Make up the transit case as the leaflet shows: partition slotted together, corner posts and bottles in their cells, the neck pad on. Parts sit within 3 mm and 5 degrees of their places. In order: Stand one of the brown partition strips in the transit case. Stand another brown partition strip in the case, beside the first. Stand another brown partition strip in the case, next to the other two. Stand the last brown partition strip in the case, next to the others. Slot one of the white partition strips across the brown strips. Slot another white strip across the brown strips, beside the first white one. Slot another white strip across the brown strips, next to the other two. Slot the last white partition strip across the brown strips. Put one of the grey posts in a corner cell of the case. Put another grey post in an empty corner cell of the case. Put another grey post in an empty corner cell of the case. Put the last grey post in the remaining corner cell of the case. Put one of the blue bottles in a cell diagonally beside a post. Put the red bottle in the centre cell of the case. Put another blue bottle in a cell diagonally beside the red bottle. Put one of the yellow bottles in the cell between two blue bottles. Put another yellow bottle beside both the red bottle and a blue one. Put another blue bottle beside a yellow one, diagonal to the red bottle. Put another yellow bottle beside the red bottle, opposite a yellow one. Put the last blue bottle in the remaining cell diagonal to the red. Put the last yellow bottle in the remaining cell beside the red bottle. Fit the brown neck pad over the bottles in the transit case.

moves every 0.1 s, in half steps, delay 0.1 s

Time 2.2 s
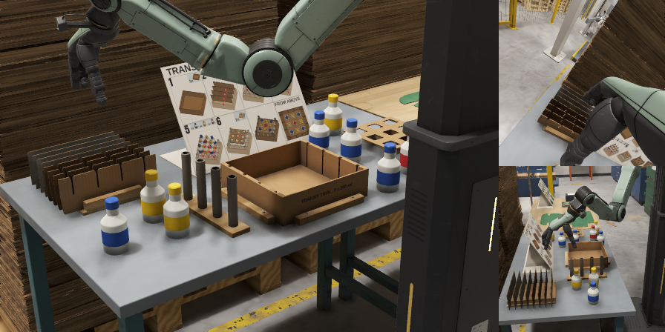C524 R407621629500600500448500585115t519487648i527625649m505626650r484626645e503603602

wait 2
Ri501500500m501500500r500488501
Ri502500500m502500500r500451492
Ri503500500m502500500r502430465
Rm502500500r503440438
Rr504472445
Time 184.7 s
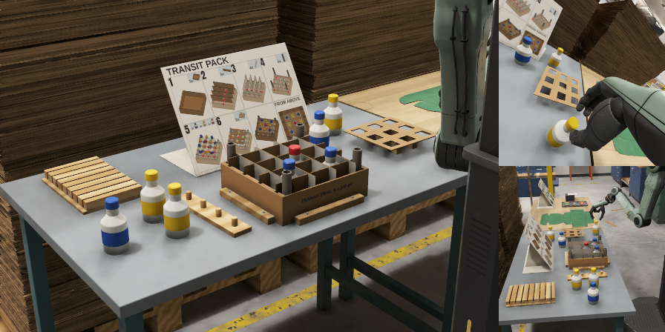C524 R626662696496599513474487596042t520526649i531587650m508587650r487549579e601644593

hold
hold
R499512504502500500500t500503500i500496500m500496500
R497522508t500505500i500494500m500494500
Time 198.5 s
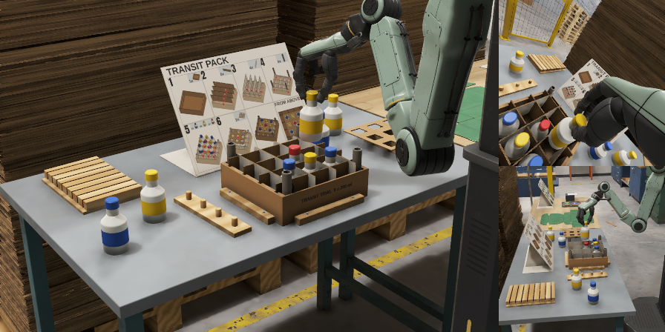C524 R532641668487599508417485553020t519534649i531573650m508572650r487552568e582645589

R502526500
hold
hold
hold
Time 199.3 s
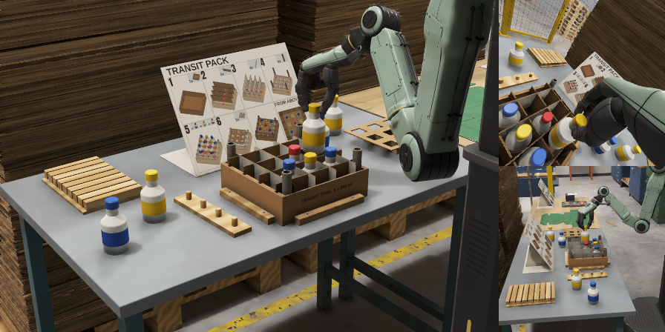C524 R532648669489599507416487553020t520534649i531573650m508572650r487552568e583646586

R502530500
R502538500
R500550498
R500556500
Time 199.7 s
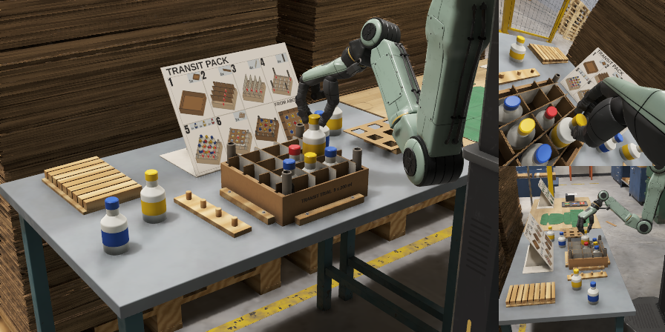C524 R533657669489599507416487553020t520534649i531573650m508572650r487552568e584647581

R500558498
R500552498
R500538498
R500522500
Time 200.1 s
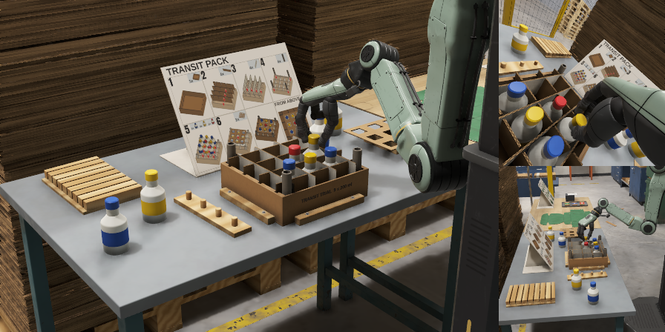C524 R533668669489599507416487553020t520534649i531573650m508572650r487552568e585647576

R500510500
hold
hold
Rt502515496i498492497m500494497
Rt501505499i499497499m500498499
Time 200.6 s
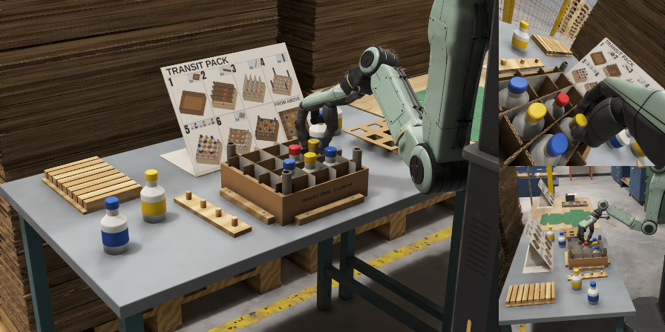C524 R533670669489599507416487553020t520534649i531573650m508572650r487552568e585647575

Rt500499500i500501500m500501500
hold
R500498500i500501500m500501500
Rt500499500i500501500m500501500
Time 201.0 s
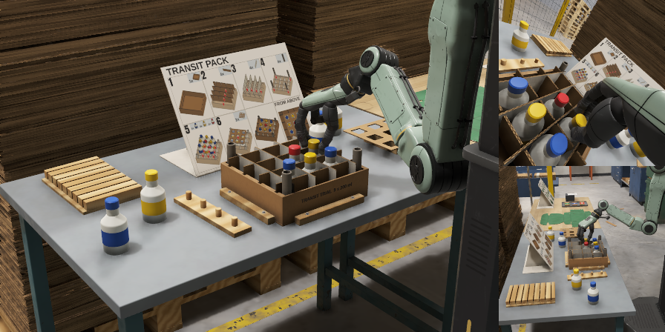C524 R532669669489599507417487553024t520531649i531576651m508574650r487552568e585647575

Rt500497500i500503500m500503500
R500496500t500494499i500508499m500509499r500498503
R500478500t500492499i500511499m500512499r500497507
R501456506t500494500r500497508
R504436525t500498500r500499507
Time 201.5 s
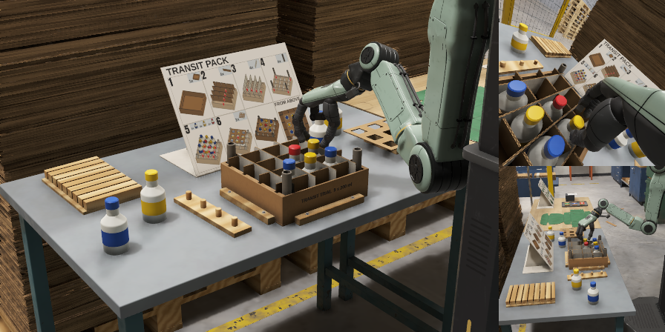C524 R533664670489599507417487553043t520524648i531586650m508586649r487549574e585647577

R509426550t500501500i500501500r500499505
R513446577t500502500
R516472595r500500502
R519490604
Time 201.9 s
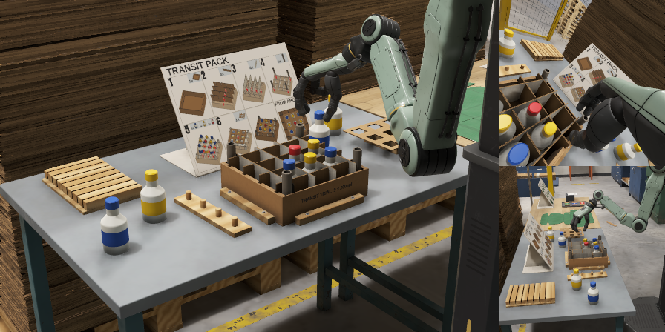C524 R535653685489599507416487553043t520525648i531587650m508587649r487548579e582644596

R519500604
R517510602
R517518602502502500500
R518528598
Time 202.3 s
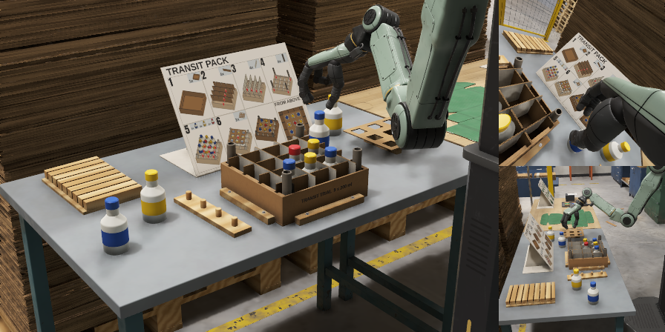C524 R540655708489599506416487554043t520525648i531587650m508587649r487549580e582637615

R516536587
R511534564
R508526542
R503514521
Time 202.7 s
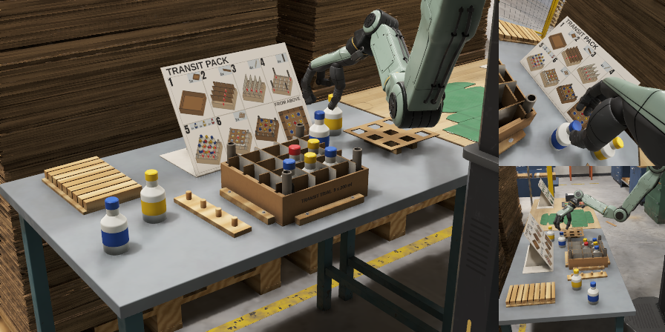C524 R542662724489599506417487554043t520525648i531587650m508587649r487549580e583631625

hold
hold
R500502498
hold
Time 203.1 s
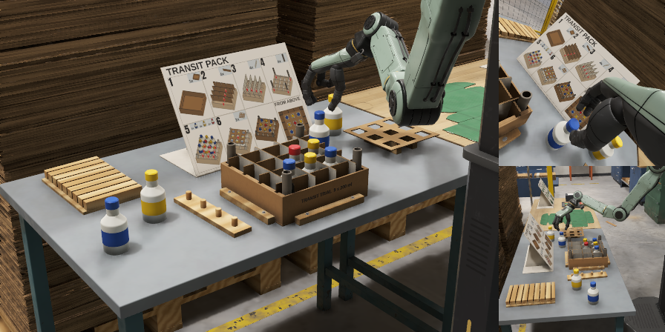C524 R542662724489599507417487554043t520525648i531587650m508587649r487549580e583631625

hold
R498510502t500503500i500497500m500497500
R495522505502500502500t500504500i500496500m500496500
R495528503i500496500
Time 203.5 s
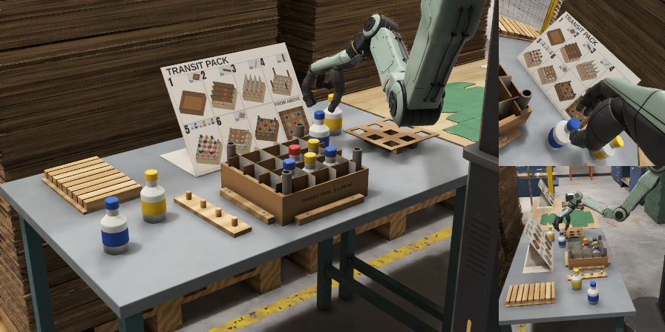C524 R542665725488599508417486554038t520527648i531585650m508585649r487549580e583631625

R500528502t500503500i500496500m500496500
R500526500t499503500i500496500m500496500
R500522498t499503500i500496500m500496500
Rt500503500i500496500m500496500
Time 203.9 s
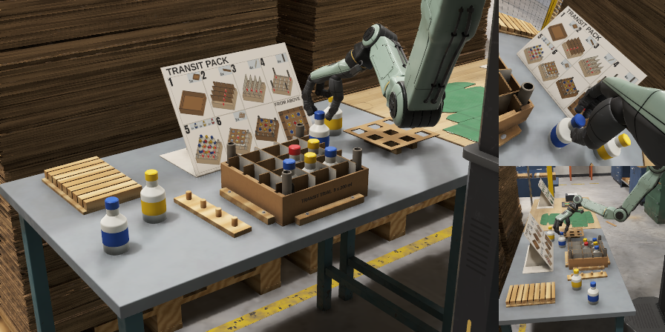C524 R542670725488599508417486554030t519531648i531580650m508580649r487549580e583632624

R500504500t500504500i500496500m500496500
Rt500504500i500496500m500496500
R500500500t500504500i499500500m500496500
Rt500499500i499500500m500501500
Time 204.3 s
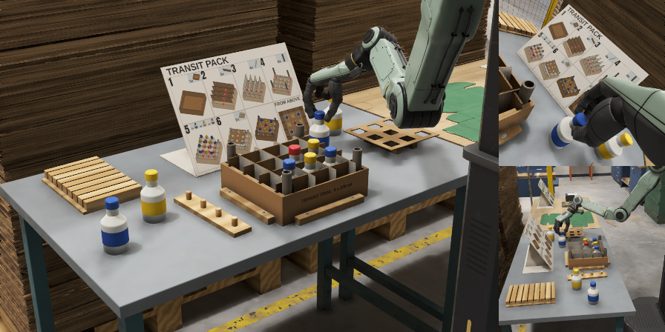C524 R542671725488599508417485554023t519534649i531577650m508576650r487549580e583632624

Rt501507498i499496499m500498499r500500499
Rt501513497i499492498m500495498r500500496
hold
Rt501512497m500494498r500500496
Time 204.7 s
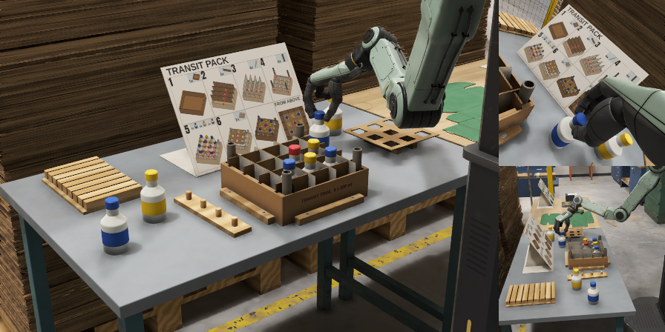C524 R542671725488599508417486554021t520536648i531576650m508576649r487549576e583632624

Rt501513497i499492498m500494498r500500497
Rr500500497
R498496498r500500497
R497478493t501514496i499492498m499493498r500501497
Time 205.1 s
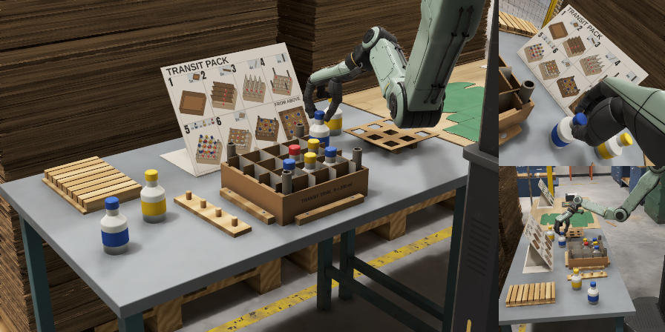C524 R542671725488599508417486554021t519536649i531576650m508575649r487549573e583632624

R496456489r500501497
R489432476t501517495i499491497m500493497r500501497
R485414463t501518494m500492496
R482406457r500501498
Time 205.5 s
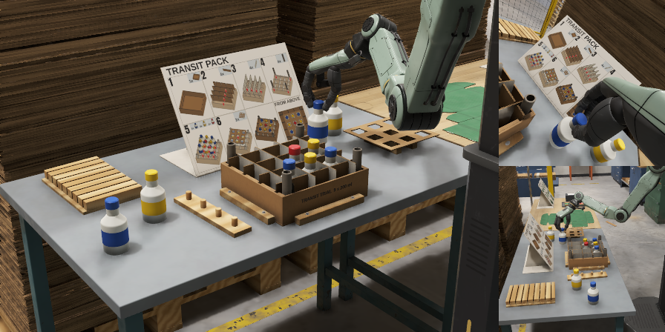C524 R540657720488599508417485554020t519536648i531575650m508575649r487550569e582633622

R480406457498498500500m499493497r500502499
R481410453t502518495
R478414446498498500500
R472432431
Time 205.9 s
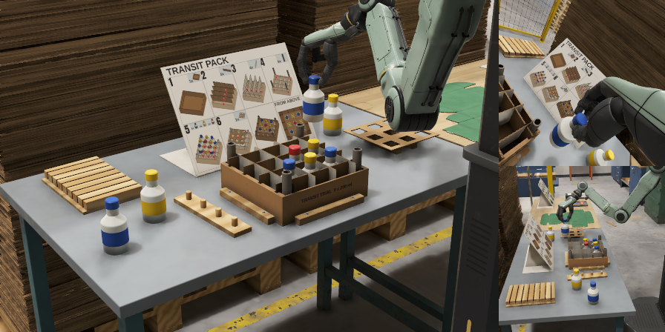C524 R535637709488599508417486553020t519536648i531575650m507575649r487552568e580633622

R466452418
R461478407498498500500
R461502407
R467534422498498502500
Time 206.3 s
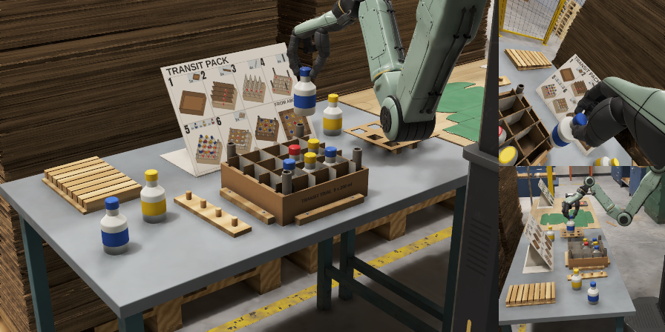C524 R527632690489599508416486553020t519536648i531575650m507575649r487552568e577638612

R476556442
R487558468498498500500
R494544487
R498524498
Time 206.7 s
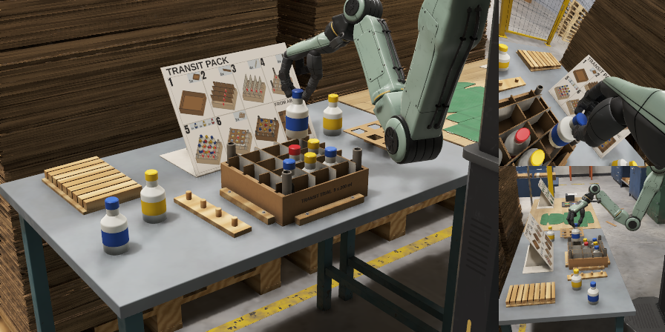C524 R523643681488599507416486552020t519536648i531575650m507575649r487552568e578642600

hold
hold
hold
hold
R502508502
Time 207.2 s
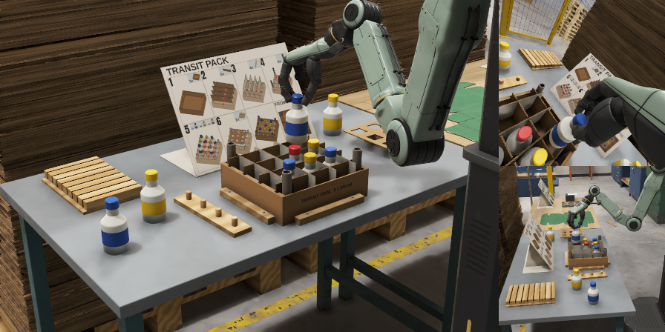C524 R523644681488599507416486552020t519536648i531575650m507575649r487552568e578643599

R504516503498498500500
R504522501
R502522500
R500530498
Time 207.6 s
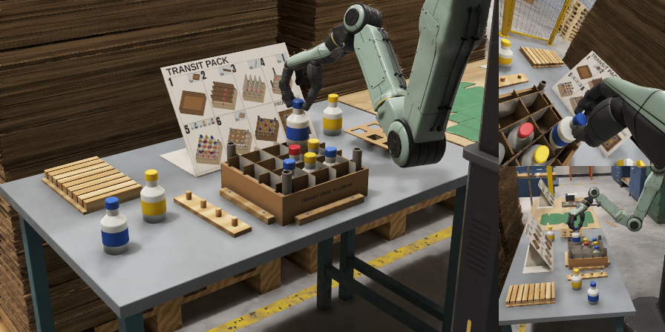C524 R524649682488599506415487551020t519536648i531575650m507575649r487552568e579643598

R500540500
R500550498
R500556498
R500558500
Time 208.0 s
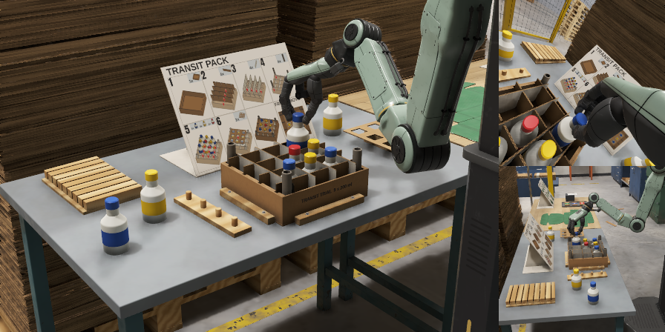C524 R524660682488599506415487551020t519536648i531575650m507575649r487552568e580645592

R500552500
R500538498
R500524498
hold
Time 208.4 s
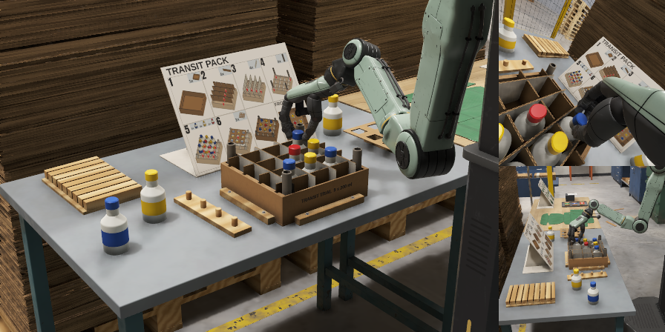C524 R524670682488599506415487551020t519536648i531575650m507575649r487552568e581645589

R500500500
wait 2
Rt501514496i499493498m500495498
Rt500505499i499498499m500498499
Rt500499500i500501500m500501500
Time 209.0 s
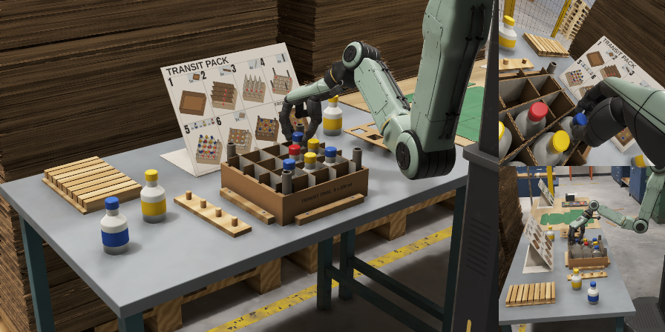C524 R524670682488599506415487551021t519535648i531576650m507575649r487552568e581645589

hold
Rt500499500i500501500m500501500
R500498500
Rt500497500i500503500m500503500
R502496500t500494500i500507500m500507500r500499503
R502478500t500493500i500509500m500509500r500499506
R498456498i500506500r500499506
